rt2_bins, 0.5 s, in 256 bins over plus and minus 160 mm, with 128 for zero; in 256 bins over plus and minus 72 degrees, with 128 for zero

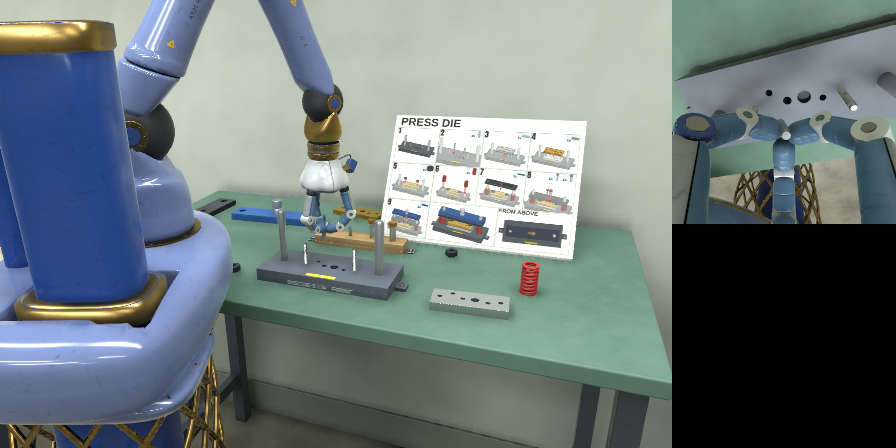R 202 -283 93, 0 2 -100, -91 -42 -1, 5, tips 0 -11 132, 7 8 132, -9 5 129. Base. Camera -790 -335 469, 94 3 -34, 2 -100 -3

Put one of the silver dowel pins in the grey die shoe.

0 136 137 115 128 128 154 255 128 128 128 128 128 128 128 128 128 128 128 128
